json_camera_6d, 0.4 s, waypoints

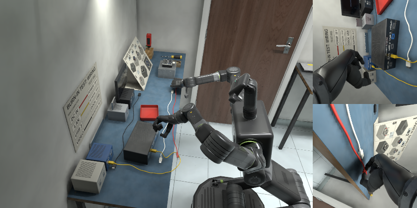R 162 -136 1948, 11 9 99, -99 -12 12, 1, tips 18 35 106, 18 57 108, 7 44 67, -10 40 59, -21 40 53. L 5 158 1271, -53 84 10, 64 48 -60, 15, tips 17 -26 106, 17 -68 108, 6 -44 74, -10 -40 66, -22 -39 59. Base. Camera 1112, 2 -78 -62
{"right": {"position": [0.162, -0.136, 1.948], "rotation": [-0.129, 0.989, -0.075, -0.985, -0.119, 0.122], "gripper": 0.001, "thumb": [0.018, 0.035, 0.106], "index": [0.018, 0.057, 0.108], "middle": [0.007, 0.044, 0.067], "ring": [-0.010, 0.040, 0.059], "little": [-0.021, 0.040, 0.053]}, "left": {"position": [0.005, 0.158, 1.271], "rotation": [0.555, 0.249, 0.794, 0.643, 0.477, -0.599], "gripper": 0.015, "thumb": [0.017, -0.026, 0.106], "index": [0.017, -0.068, 0.108], "middle": [0.006, -0.044, 0.074], "ring": [-0.010, -0.040, 0.066], "little": [-0.022, -0.039, 0.059]}, "base": [0.000, 0.000, 0.000]}

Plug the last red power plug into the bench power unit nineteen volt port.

{"right": {"position": [0.131, -0.169, 1.908], "rotation": [-0.091, 0.993, -0.077, -0.993, -0.084, 0.087], "gripper": 0.001, "thumb": [0.018, 0.044, 0.101], "index": [0.020, 0.047, 0.102], "middle": [0.007, 0.044, 0.063], "ring": [-0.010, 0.041, 0.056], "little": [-0.021, 0.042, 0.051]}, "left": {"position": [0.020, 0.174, 1.294], "rotation": [0.390, 0.186, 0.902, 0.833, 0.346, -0.432], "gripper": 0.015, "thumb": [0.017, -0.025, 0.106], "index": [0.017, -0.068, 0.108], "middle": [0.006, -0.044, 0.073], "ring": [-0.010, -0.040, 0.065], "little": [-0.021, -0.039, 0.059]}, "base": [0.000, 0.000, 0.000]}
